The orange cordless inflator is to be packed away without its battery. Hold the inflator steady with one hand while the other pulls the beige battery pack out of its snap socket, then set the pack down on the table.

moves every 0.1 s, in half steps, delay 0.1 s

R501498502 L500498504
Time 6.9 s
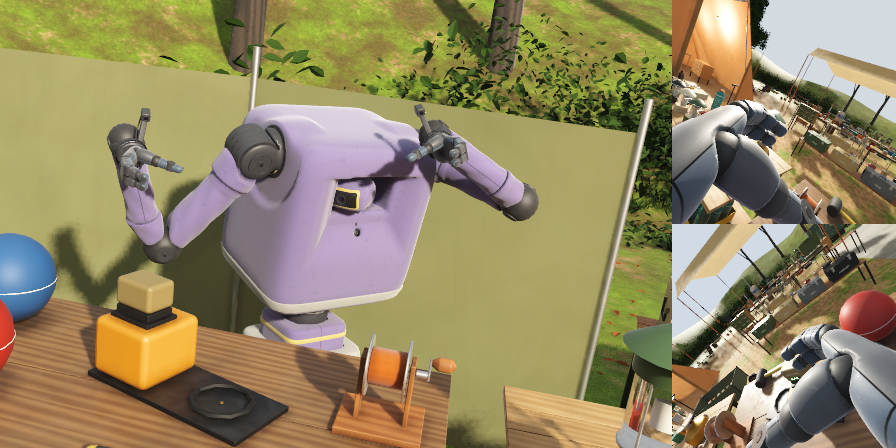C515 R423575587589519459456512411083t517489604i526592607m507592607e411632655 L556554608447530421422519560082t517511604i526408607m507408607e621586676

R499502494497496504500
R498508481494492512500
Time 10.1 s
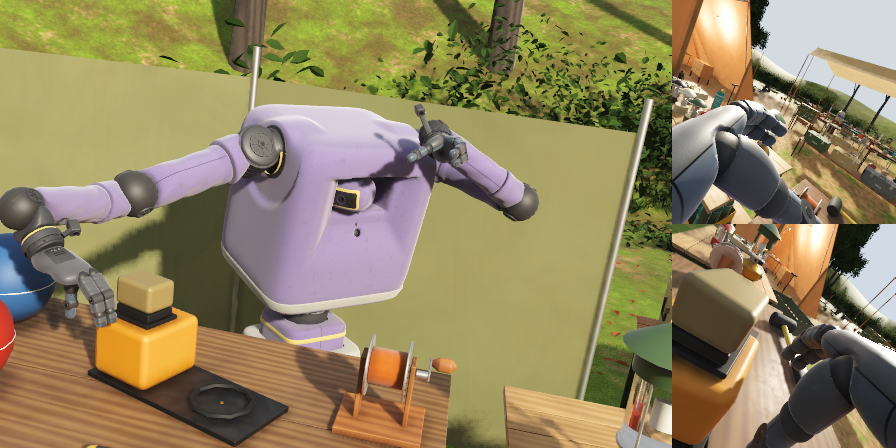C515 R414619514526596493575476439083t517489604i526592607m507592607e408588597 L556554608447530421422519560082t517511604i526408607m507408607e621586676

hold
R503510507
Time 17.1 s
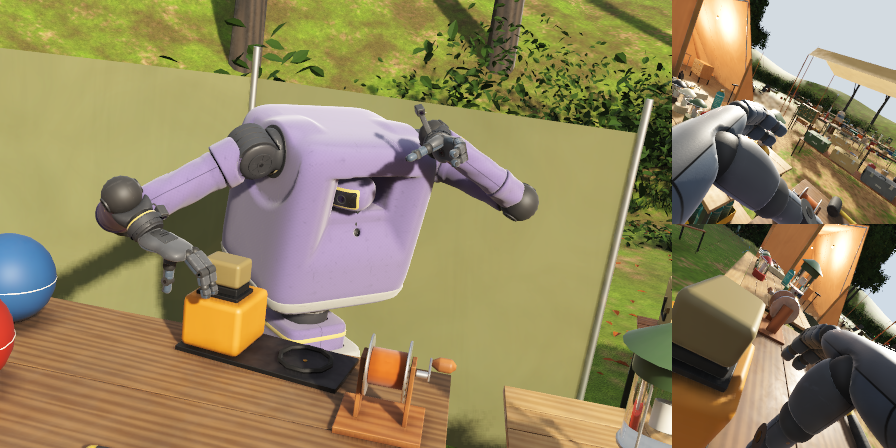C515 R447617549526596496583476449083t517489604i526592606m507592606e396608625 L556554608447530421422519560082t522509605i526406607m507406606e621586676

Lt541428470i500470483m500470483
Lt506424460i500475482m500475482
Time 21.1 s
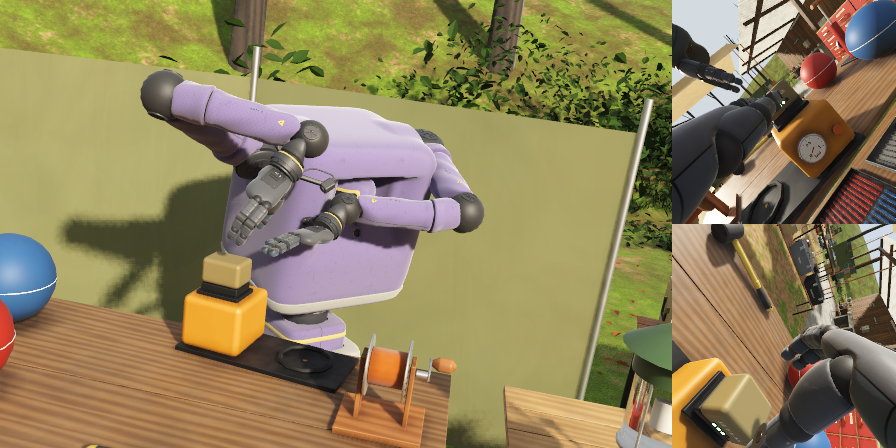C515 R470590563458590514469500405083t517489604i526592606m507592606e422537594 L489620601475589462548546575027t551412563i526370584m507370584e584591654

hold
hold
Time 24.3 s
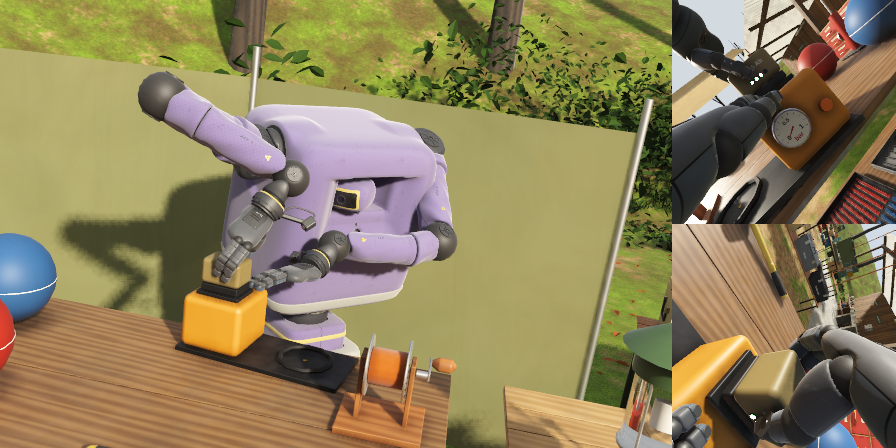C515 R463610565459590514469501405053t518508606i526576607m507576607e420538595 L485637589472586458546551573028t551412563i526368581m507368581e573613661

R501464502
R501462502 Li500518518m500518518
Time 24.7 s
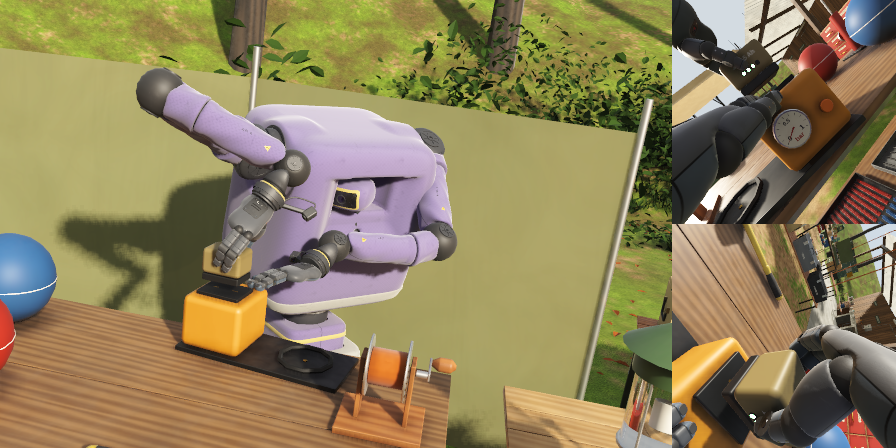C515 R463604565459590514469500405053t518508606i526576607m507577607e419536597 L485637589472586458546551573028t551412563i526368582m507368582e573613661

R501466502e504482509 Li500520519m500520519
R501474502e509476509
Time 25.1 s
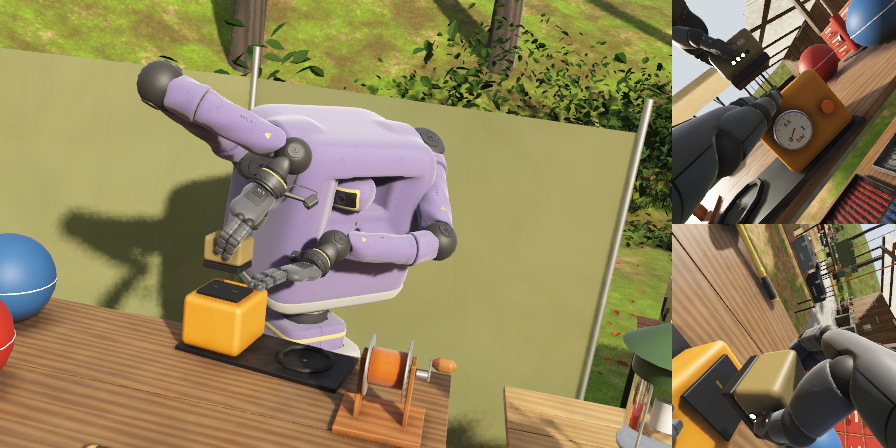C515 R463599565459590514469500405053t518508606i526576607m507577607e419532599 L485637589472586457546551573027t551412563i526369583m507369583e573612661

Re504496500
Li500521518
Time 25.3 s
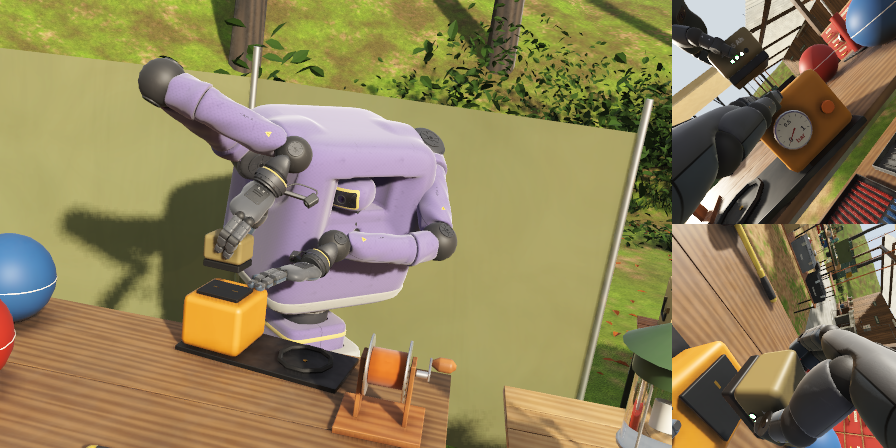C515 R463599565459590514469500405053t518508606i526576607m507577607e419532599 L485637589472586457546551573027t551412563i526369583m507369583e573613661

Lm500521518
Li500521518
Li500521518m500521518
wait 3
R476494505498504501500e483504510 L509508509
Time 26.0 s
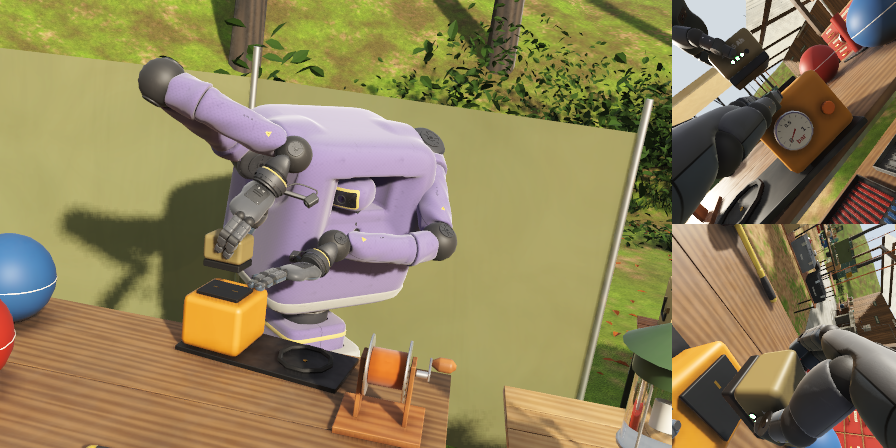C515 R463599565459590514469500405053t518508606i526576607m507577607e419532599 L485637589472586457546552572026t551412563i526370584m507370584e573613661

R448494507498508501500e462504527 L511480510
R427494509500510500500e445516538 L519456513
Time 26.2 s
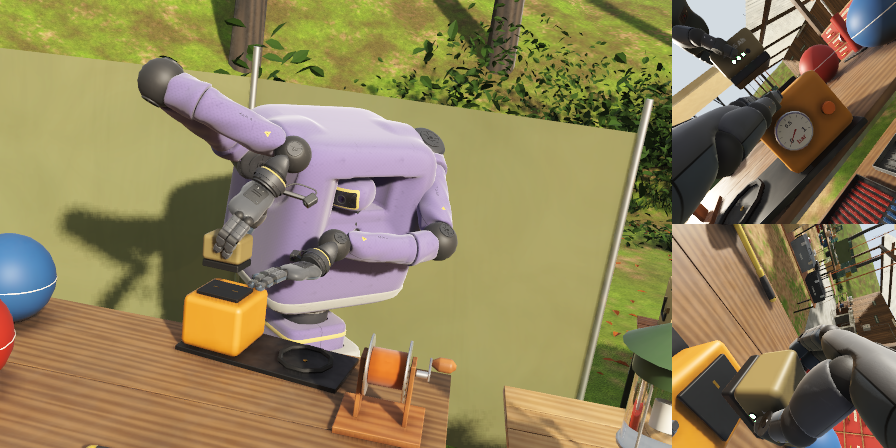C515 R459599565459590514467500406053t518508606i526576607m507576607e414533602 L485635589473587458546550573022t551412563i526374589m507374589e574610660

R421492511500510500500e434528543 L528440517i500514510m500514510
R419492512499512503500e445510551 L541434520i500506504m500506504
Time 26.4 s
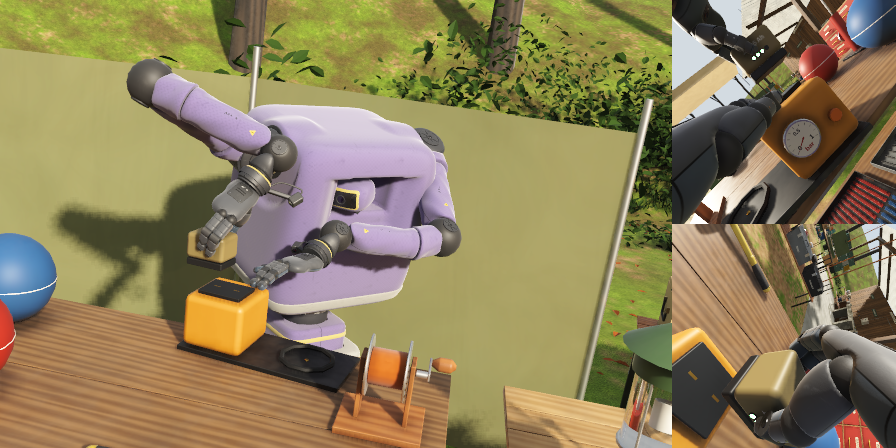C515 R451599566460590516463500407053t518508606i526576607m507577607e407536607 L487630591475588460547547574010t551412563i526386599m507386599e578606658

R419494512499512503500e468472562 L555442527i500488491m500488491
R415494512499512503500e477458569 L568456531i500482485m500482486e572464507
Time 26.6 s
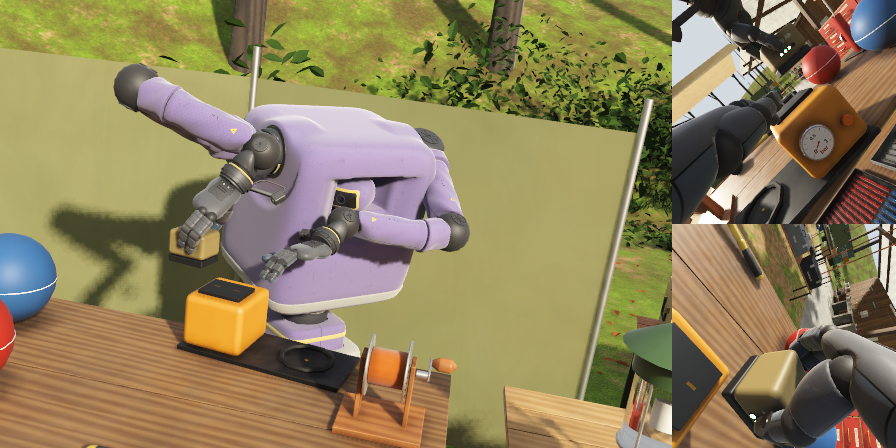C515 R442599567460590518459500409053t518508606i526576607m507577607e403534614 L492623593475589461548546575007t551412563i526389601m507389601e584603658

R406500512498514501500e477468569 L582460536i500484486m500484486e587452514
R399512511500514500500e479478563 L591460541t500499499e594456526
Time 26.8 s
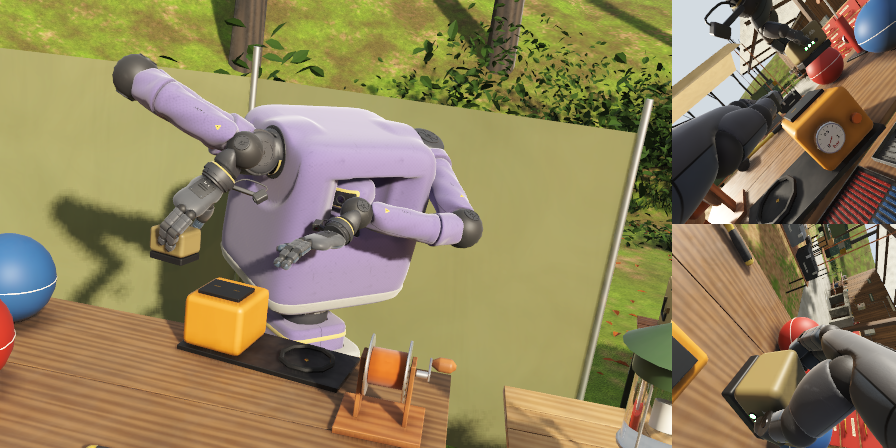C515 R433600568461590519455500411053t518508606i526576607m507576607e400530622 L500618596475589461548546575021t551412563i526376591m507376591e594598660

R401532512501514502500 L596462543i500497496m500497496e593466537
R410548512501514502500t501543487 L598462542i500499498m500499498e590468548
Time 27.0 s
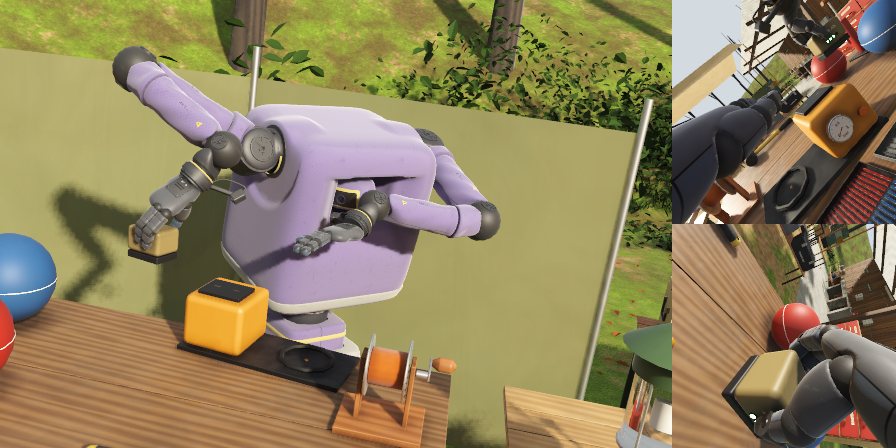C515 R422602569462590522451500413053t518508606i526576607m507577607e398528628 L510614600476589461548546575025t552412563i526371586m507371586e604594664

R427568509499516503500 L597462540t500501501i500499498m500499498e582476556
R444582505498516501500 L595460541t500501501i500500499m500500499e577478563
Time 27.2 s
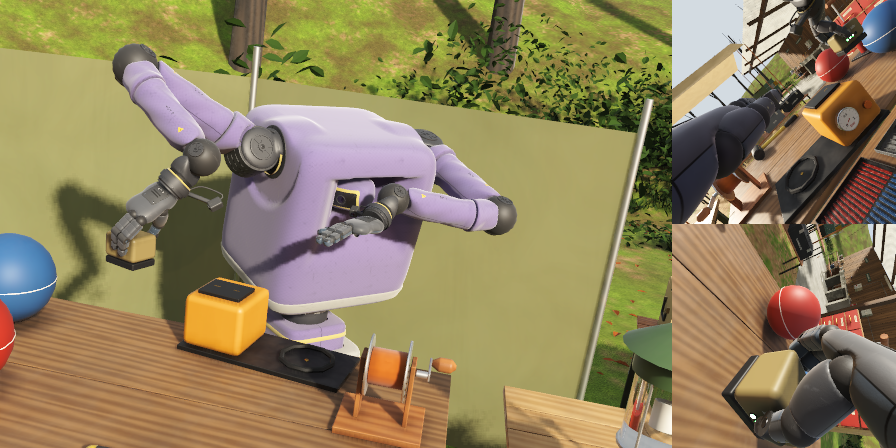C515 R413609570463590524446500416053t517508606i526576607m507577607e397529629 L521610605476589461548546575025t552411562i526370585m507370585e614591670

R466586503500512500500 L592462540t499500501
R481582502500510500500 L587464538
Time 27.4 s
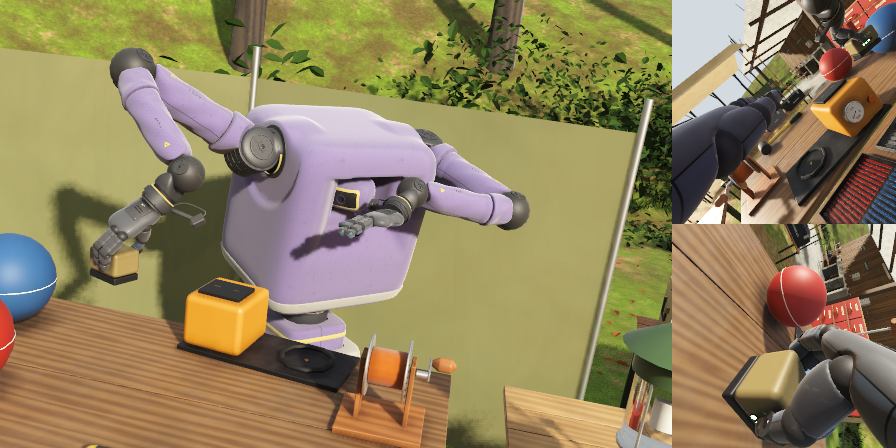C515 R407619571465590526441500419053t516508606i526576607m507577607e396534625 L531606609476589461548546575026t552412563i526370584m507370584e622589678

R493570503 L576470534
R497558504499504503500 L562474528
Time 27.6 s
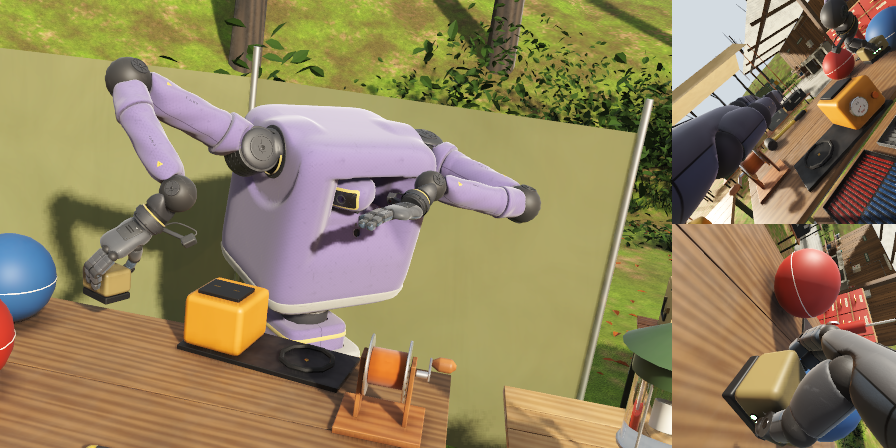C515 R405628571466590527438500421053t516508606i526576607m507577607e395539620 L540602613476589461548546575026t552412563i526370584m507370584e628585685

R501542502 L548478521t500500499
R501530502500500500500 L535484517t501500500
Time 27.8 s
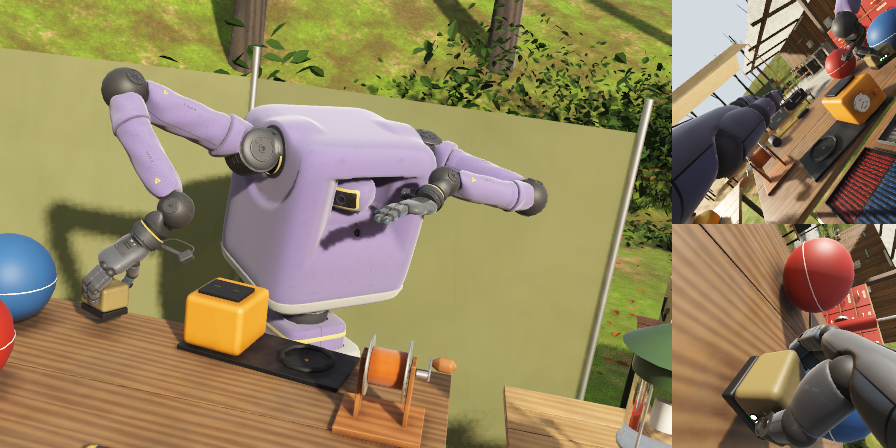C515 R405635571465590527438500422053t516508606i526576607m507577607e395543617 L546600615476589461548546575026t552412563i526370584m507370584e632582690

R501520502 L519492511t499500500
R501514502 L507496505
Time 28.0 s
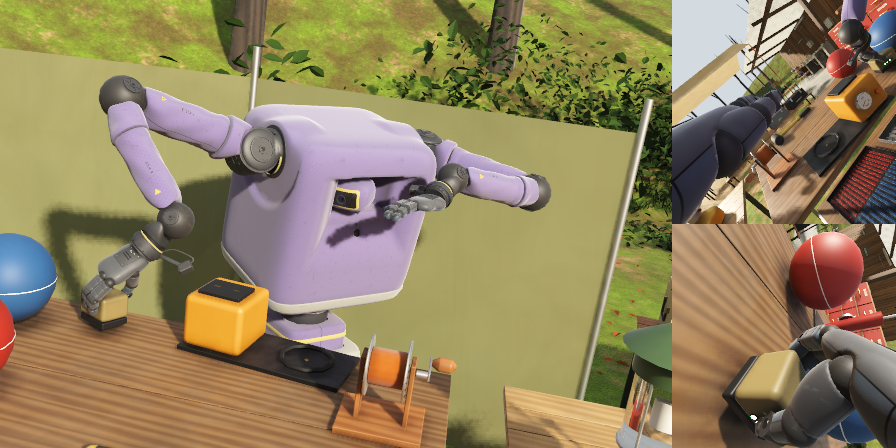C515 R405638571465590527438500422053t516508606i526576607m507577607e395545616 L549598617476589461548546575026t552412563i526370584m507370584e633581692

Lt499500500
R501496502 Lt499500500
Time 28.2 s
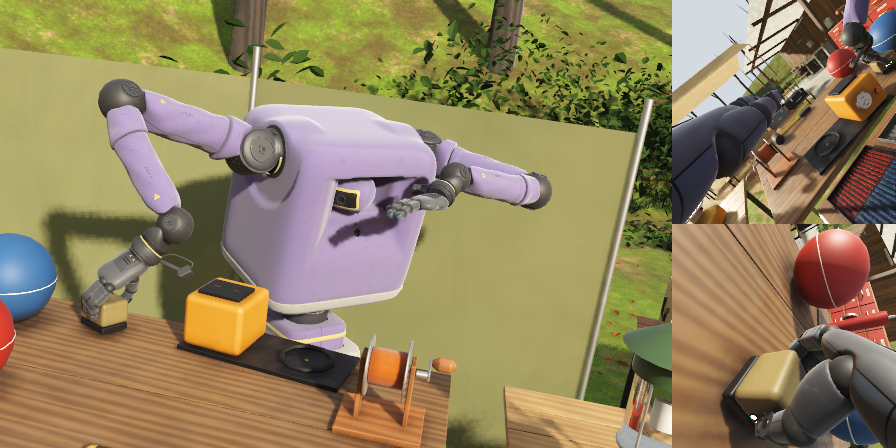C515 R405640571466590527438500422053t516508606i526576607m507577607e395546615 L550598617476589461548546575026t551412563i526370584m507370584e633581693

Lt501500500
hold
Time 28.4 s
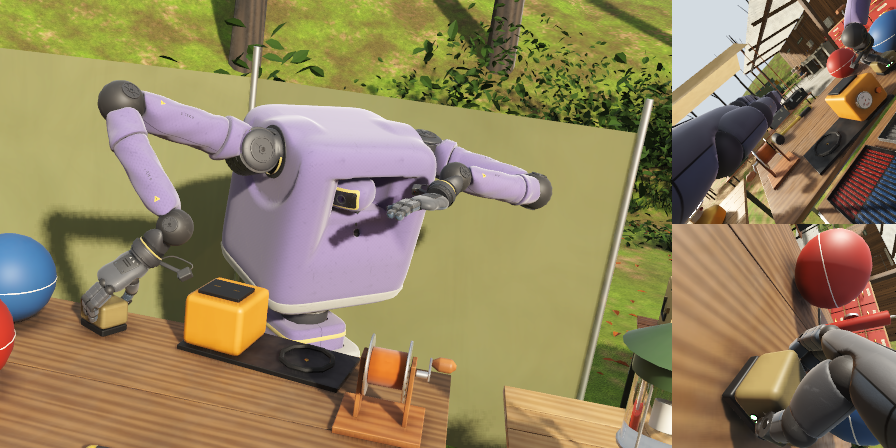C515 R405640571465590527438500422053t516508606i526576607m507577607e395546615 L550598617476589461548546575026t550412563i526370584m507370584e633581693

Rt504543487
R501496502 Lt499500500
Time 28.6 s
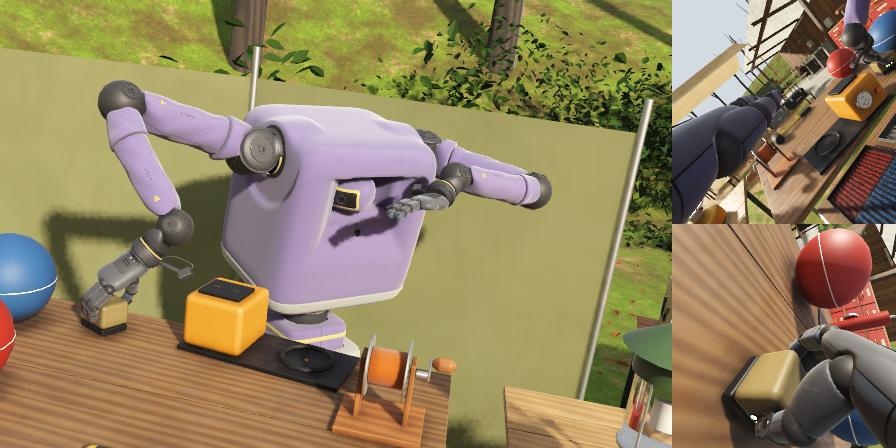C515 R405640571465590527438500422053t516508606i526576607m507577607e395546615 L550598617476589461548546575026t552412563i526370584m507370584e633581693

R501500502
R502502504
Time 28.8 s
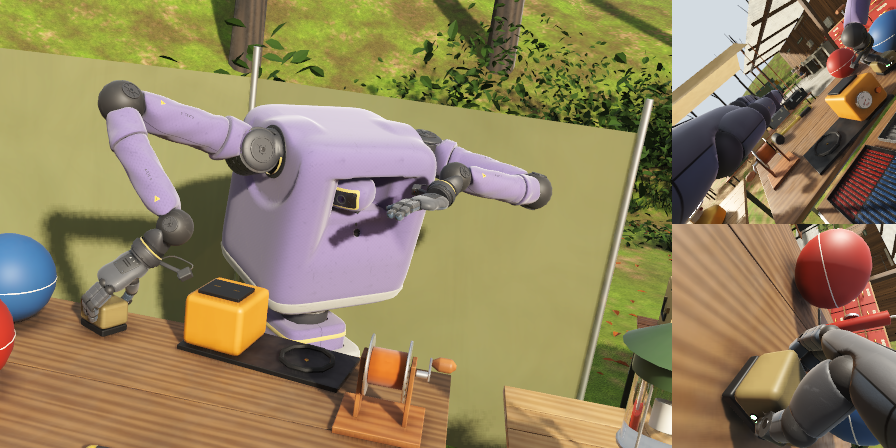C515 R405640571465590527438500422053t516508606i526577607m507577607e395547615 L550598617476589461548546575026t551412563i526370584m507370584e633581692

R502494504
hold
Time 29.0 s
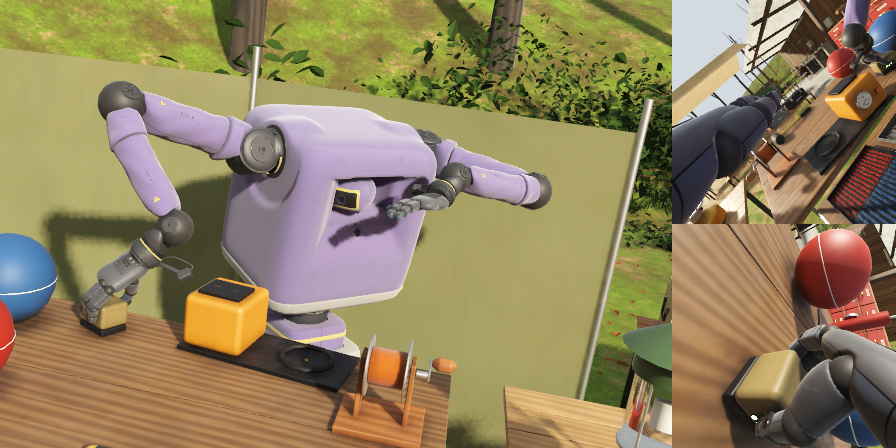C515 R405640571465590527438500422053t516508606i526577607m507577607e395546615 L550598617476589461548546575026t551412563i526370584m507370584e633581692

hold
hold
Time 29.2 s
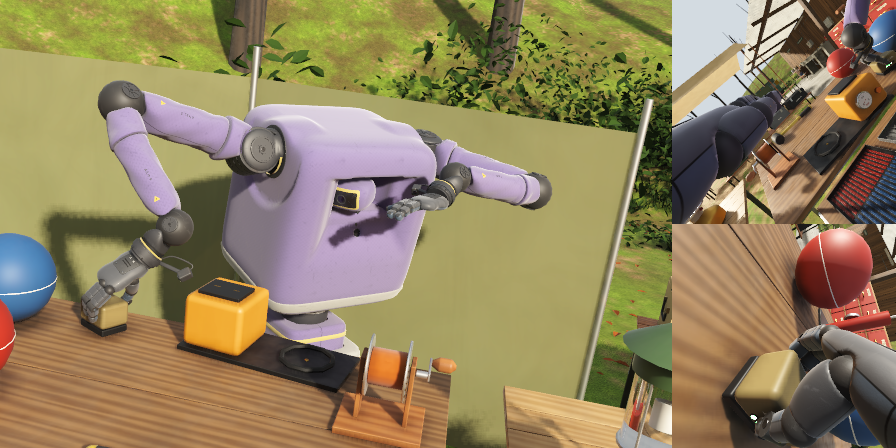C515 R405640571465590527438500422053t516508606i526577607m507577607e395546615 L550598617476589461548546575026t551412563i526370584m507370584e633581692

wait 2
R500498504t502530494i500478496m500488499
Rt500507500i500495500m500497500
Rt500498500i500502500m500502500
Rt500496500i500503500m500503500
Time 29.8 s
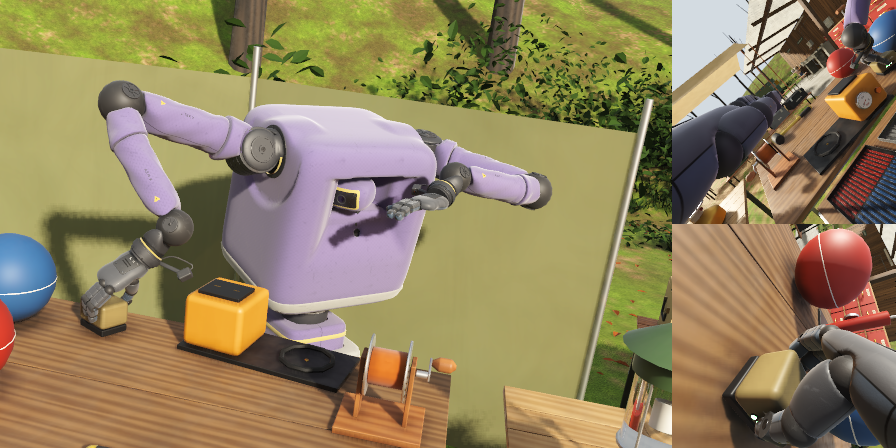C515 R405640571465590527438500422056t516506606i526578607m507578607e395546615 L550598617476589461548546575026t551412563i526370584m507370584e633581692

R502496504t500493499i500506500m500506500
R503490501t501480497i500515500m500515500
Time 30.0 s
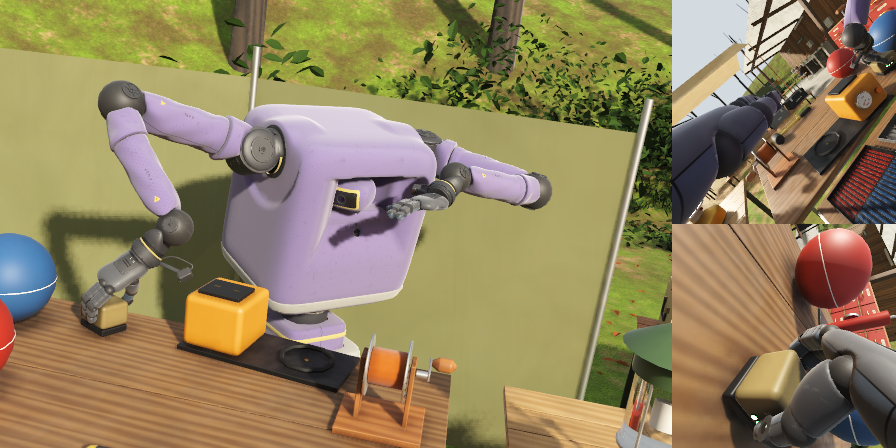C515 R405640571465590527438500422062t516503606i526581607m507581607e395546615 L550598617476589461548546575026t551412563i526370584m507370584e633581692

R509470496t501483498i500512500m500512500
R520448490t501490498
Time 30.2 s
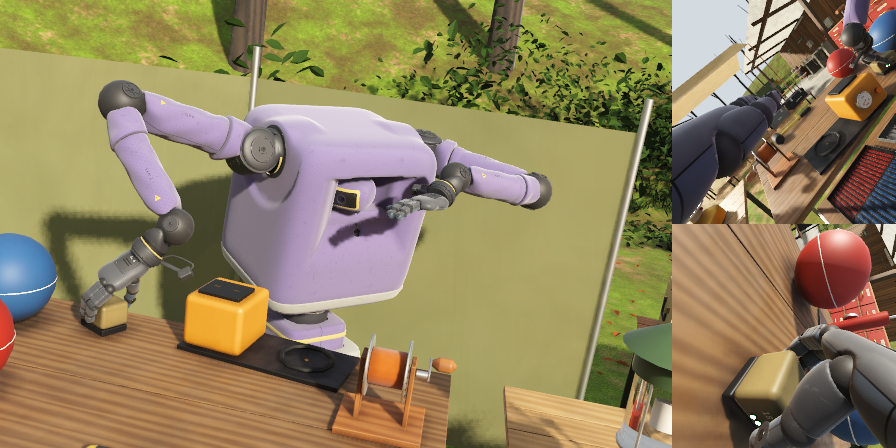C515 R406638570465590527438500422083t517490604i526591607m507591607e395545616 L550598617476589461548546575026t551412563i526370584m507370584e633581692

R535428490500498500500
R549416496504496498500t500501500
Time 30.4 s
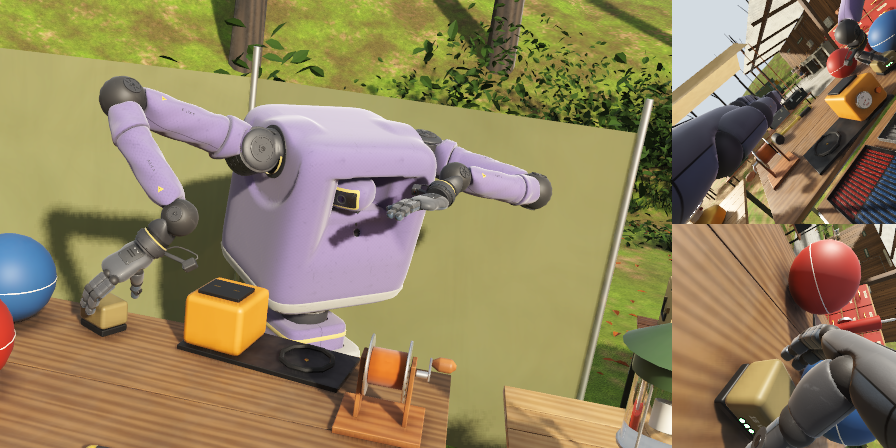C515 R410631569465590527438500421083t517488604i526592607m507592607e395543617 L550598617476589461548546575026t551412563i526370584m507370584e633581692

R566420513508492494500
R576430530514488491500
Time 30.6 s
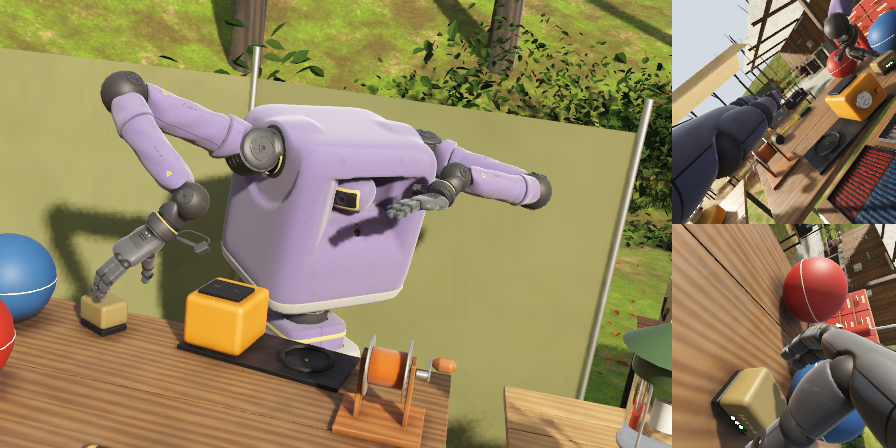C515 R417622570466590529441503420083t517489604i526592607m507592607e395541619 L550598617476589461548546575026t551412563i526370584m507370584e633581692

R581438539517484490500
R585446543517484490500
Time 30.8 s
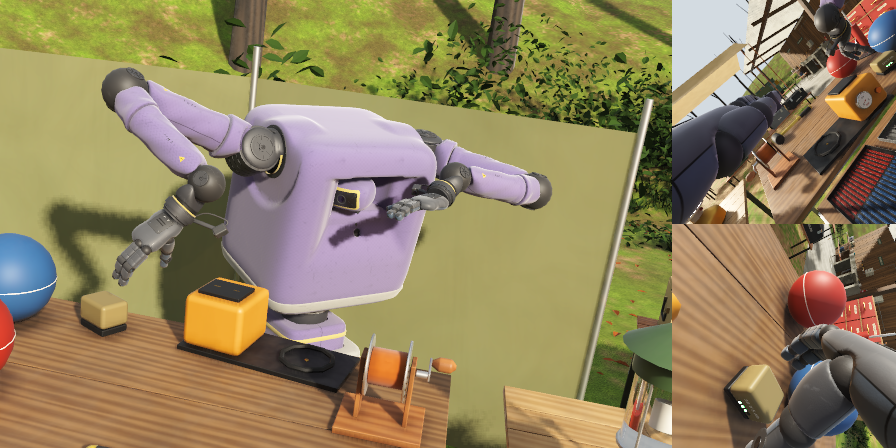C515 R426615573468589532446511417083t517489604i526592607m507592607e395540619 L550598617476589461548546575026t551412563i526370584m507370584e633581692

R590452543517484490500e508518472
R591458543517484490500e516520459
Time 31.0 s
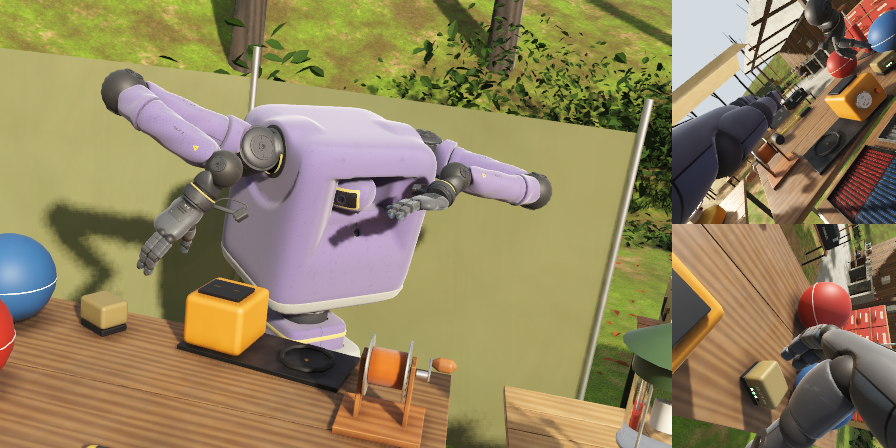C515 R435610578469588536452518414083t517489604i526592607m507592607e396542617 L550598617476589461548546575026t551412563i526370584m507370584e633581692

R583466538515486490500e521524452
R574474533514488491500e532500456
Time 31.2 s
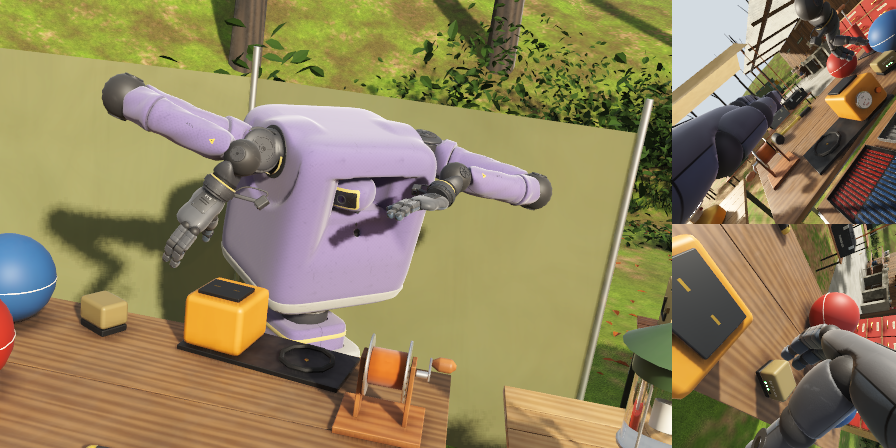C515 R445606582470587539457524413083t517489604i526592607m507592607e398544612 L550598617476589461548546575026t551412563i526370584m507370584e633581692

R577478532514488491500e552454461
R592480534515486490500e575428462
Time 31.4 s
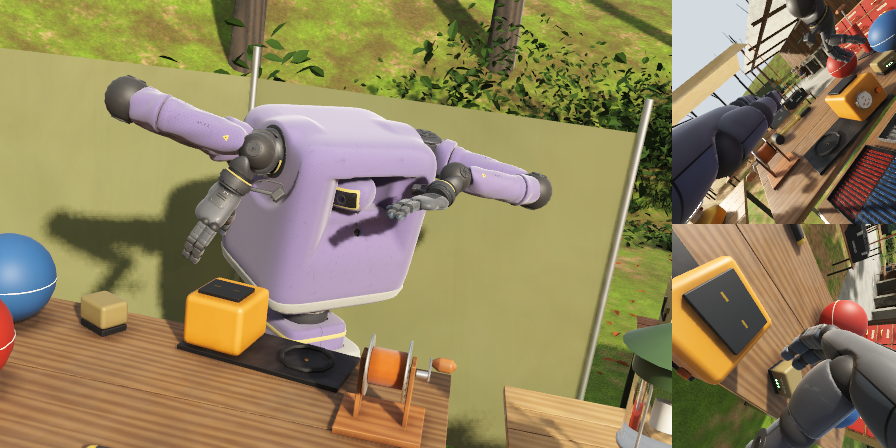C515 R453604585471586542462530413083t517489604i526592607m507592607e403540608 L550598617476589461548546575026t551412563i526370584m507370584e633581692

R601480536517484490500
R606484536516484488500
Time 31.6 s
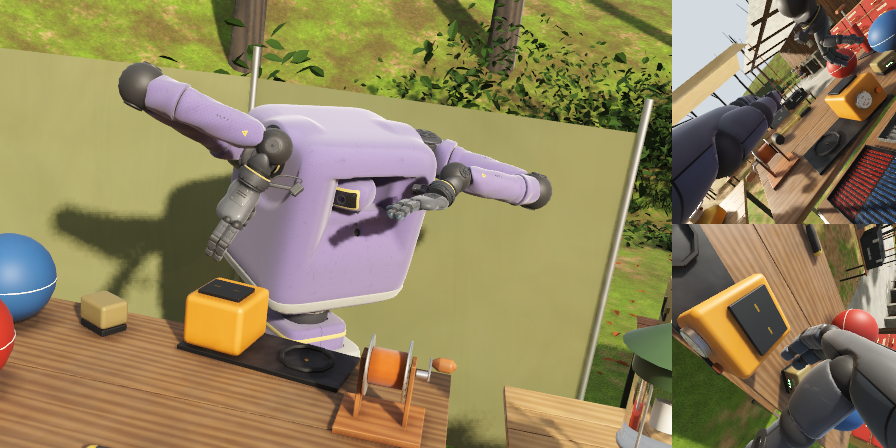C515 R463602589471584546468537413083t517489604i526592607m507592607e412532604 L550598617476589461548546575026t551412563i526370584m507370584e633581692

R605490534516484488500e592456465
R600498532516484488500e587474465
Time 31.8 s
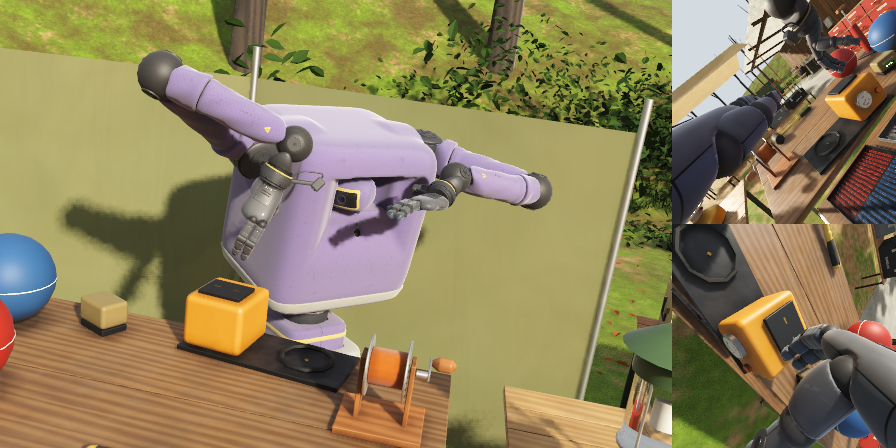C515 R475601593471582550475543414083t517489604i526592607m507592607e422527601 L550598617476589461548546575026t551412563i526370584m507370584e633581692

R588510526514486489500e579486466
R564528518511490490500
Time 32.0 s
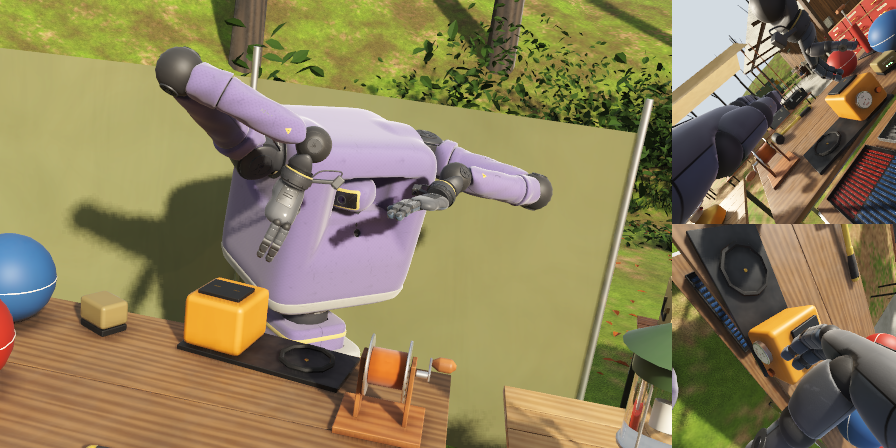C515 R484602596471580553481549415083t517489604i526592607m507592607e431525597 L550598617476589461548546575026t551412563i526370584m507370584e633581692

R540540510507492492500
R519538502
